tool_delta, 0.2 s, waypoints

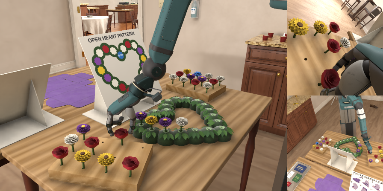R -79 418 710, -1 100 0, -98 -1 -17, 29, tips 15 16 124, 15 77 126, 6 44 74. Camera 506, 0 38 93, 100 1 0

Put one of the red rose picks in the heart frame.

R500500499500500500494t500504500i500494500m500500500
